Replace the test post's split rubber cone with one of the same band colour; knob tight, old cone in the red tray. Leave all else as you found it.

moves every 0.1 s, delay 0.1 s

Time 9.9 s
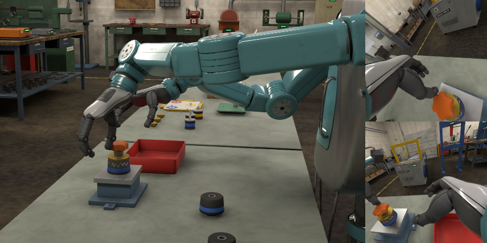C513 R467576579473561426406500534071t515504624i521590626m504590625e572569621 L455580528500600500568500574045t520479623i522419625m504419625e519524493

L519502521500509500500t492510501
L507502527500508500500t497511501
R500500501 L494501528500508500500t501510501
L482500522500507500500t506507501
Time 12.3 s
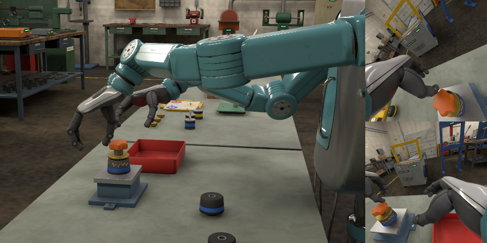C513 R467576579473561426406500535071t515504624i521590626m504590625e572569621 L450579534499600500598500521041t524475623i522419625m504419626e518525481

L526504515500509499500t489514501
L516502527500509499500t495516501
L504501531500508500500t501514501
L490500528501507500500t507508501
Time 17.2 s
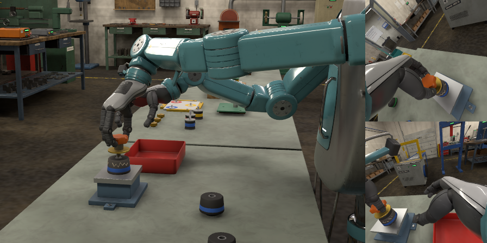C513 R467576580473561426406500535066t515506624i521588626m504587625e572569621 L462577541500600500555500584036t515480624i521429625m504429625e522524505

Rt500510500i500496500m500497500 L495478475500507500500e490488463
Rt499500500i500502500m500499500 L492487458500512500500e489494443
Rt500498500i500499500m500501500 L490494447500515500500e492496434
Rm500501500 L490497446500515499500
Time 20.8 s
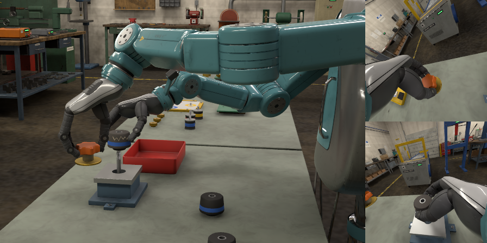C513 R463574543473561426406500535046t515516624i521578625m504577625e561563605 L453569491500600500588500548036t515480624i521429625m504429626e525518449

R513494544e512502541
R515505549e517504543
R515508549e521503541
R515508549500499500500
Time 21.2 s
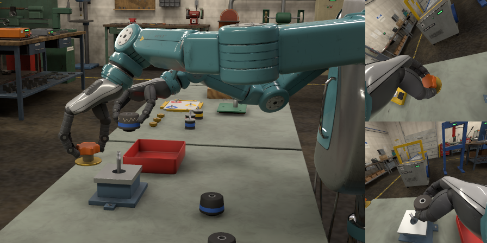C513 R468569560472561426406500535046t515516624i521578625m504577625e565563621 L453569491500600500588500548036t515480624i521429625m504429626e525518449

R514509549
R514509549 Lt502484497m500506498
R514509549
R514512548500499500500
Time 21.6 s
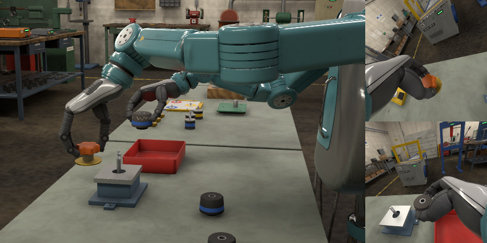C513 R474573581473561426406500534046t515516624i521578625m504577625e575564636 L453569491500600500588500548036t515480624i521429625m504429626e525518449

R514516545
R511524536
R507529526
R504528514
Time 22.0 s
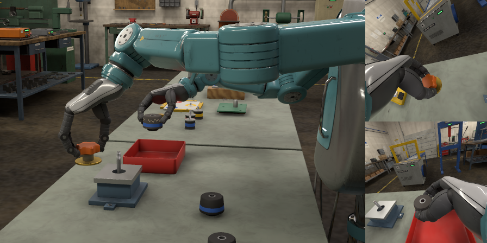C513 R480580599473561425406500533046t515516624i521578625m504577625e585562646 L453569491500600500588500548036t516480624i521429625m504429626e525518449

R502524505
R500514501
R500505500
hold
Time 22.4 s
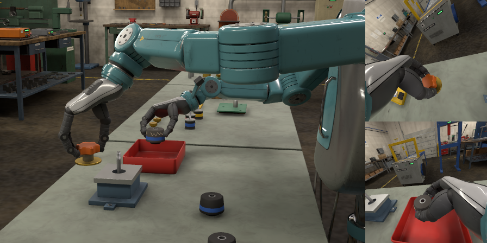C513 R481590603473561425406500533046t515516624i521578625m504577625e588564646 L453569491500600500588500548036t516480624i521429625m504429626e525518449

hold
hold
R500513500
R500525500
R501529500
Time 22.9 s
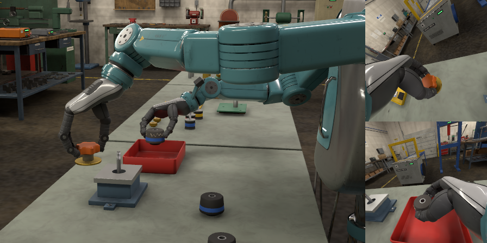C513 R481591603473561426406500533046t515516624i521578625m504577625e588564646 L453569491500600500588500548036t516480624i521429625m504429626e525518449

R500524500
R500519500
R500513500
R500507500
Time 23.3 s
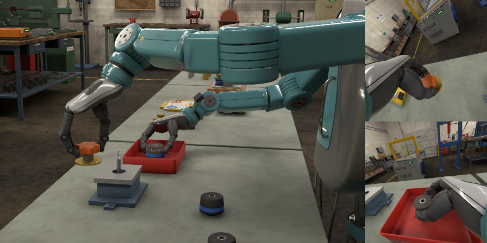C513 R481602603473561425406500533046t515516624i521578625m504577625e588567643 L453569491500600500588500548036t516480624i521429625m504429626e525518449

hold
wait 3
Rt501512498i500492499m500495499
R500499500t500504500i500497500m500498500
R500498500t500499500i500501500m500501500
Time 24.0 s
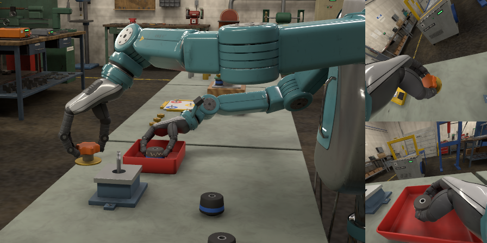C513 R481604603473561425406500533046t515516624i521578625m504577625e588567642 L453569491500600500588500548036t516480624i521429625m504429626e525518449

R501496500t500499500
R501486501t500499500i500502500m500502500
R501473503t500498500i500503500m500503500e501491512
R502459504t500494500i500506500m500506500
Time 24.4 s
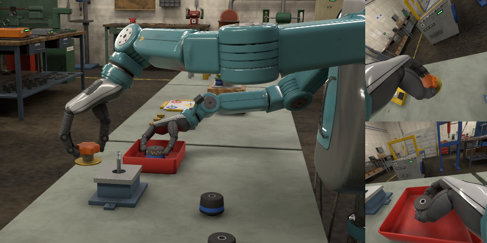C513 R481601603473561425406500534050t514514624i521580625m504579626e588567643 L453569491500600500588500548036t516480624i521429625m504429626e525518449

R503451503t501490500i500510500m500511500
R506447496499499500500
R511450486500498500500i500504500
R517461472500497500500
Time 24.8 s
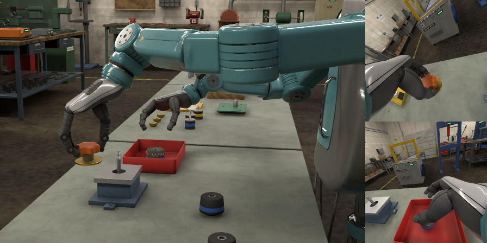C513 R482582603473561425406500533068t515505625i521589626m504588626e589561649 L453569491500600500588500548036t516480624i521429625m504429626e525518449

R521474461500497500500t500499500
R523488453500497499500
R523496451500496500500
R523500449499496500500
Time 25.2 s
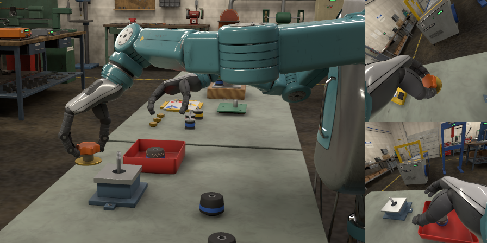C513 R491570588476562425405500530072t515503625i521590626m504590626e589562648 L453569491500600500588500548036t516480624i521429625m504429626e525518449

R523501449499496500500
R524501449500496500500
R523501450500496500500
R523502450500496500500e495514474
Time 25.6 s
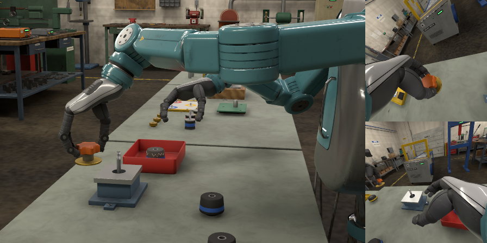C513 R501570567480561423403500525072t515503625i521590626m504590626e588570639 L453569491500600500588500548036t516480624i521429625m504429626e525518449

R524501450500496500500e495513472
R524501449500496500500e496513468
R523504450500497500500e499513466
R521515454500497500500
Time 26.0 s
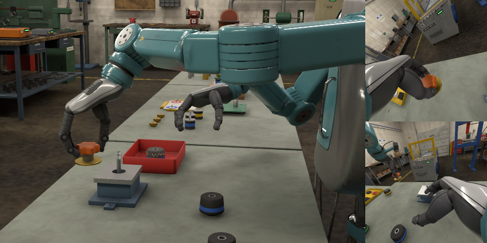C513 R511570545485561422402500519072t515503625i521590626m504590626e586576626 L453569491500600500588500548036t516480624i521429625m504429626e525518449

R518526461500497500500
R512536476
R506540490
R502536498
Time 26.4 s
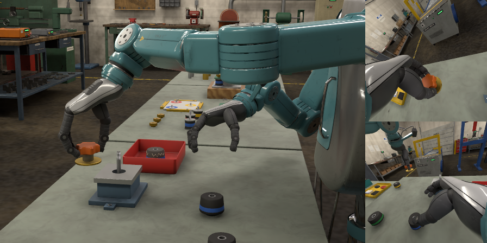C513 R518580529487561422401500516072t515503625i521590626m504590626e590581615 L453569491500600500588500548036t516480624i521429625m504429626e525518449

R500528500
R500516500
hold
hold
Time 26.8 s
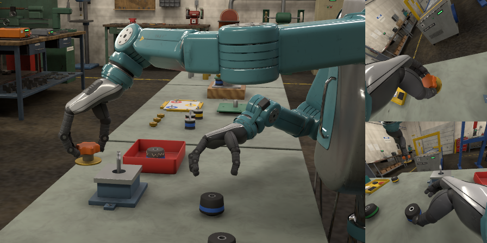C513 R519592528487561422401500516072t515503625i521590626m504590626e596583615 L453569491500600500588500548036t516480624i521429625m504429626e525518449

hold
R498510490t500504500i500496500m500496500
R497520479e497503483
R497524474t500501500i501500500m500499500e497503479
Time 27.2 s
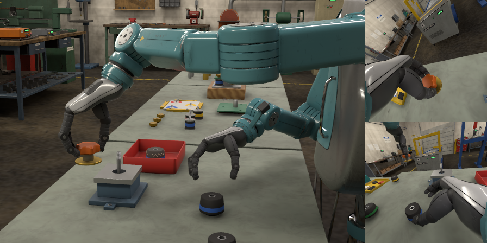C513 R518595526487561422401500516068t515505625i521588626m504588626e596583614 L453569491500600500588500548036t516480624i521429625m504429626e525518449

R496523476t500506500i500497500m500498499e499502478
R498519481t500501500i500499500m500499500e501502481
R499513486t500507500i500495500m500497500e501501486
R499507493t500499500i500500499m500499500e500501492
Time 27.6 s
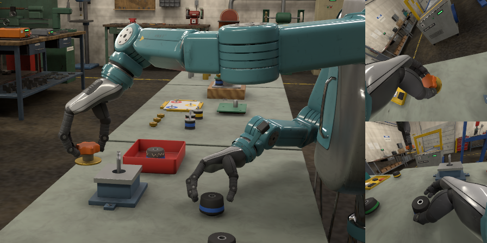C513 R517604516487561422401500516062t515509625i521586626m504586625e595584605 L453569491500600500588500548036t516480624i521429625m504429626e525518449

Ri500501500e500500497
R500500500i500502500m500501500
hold
hold
hold
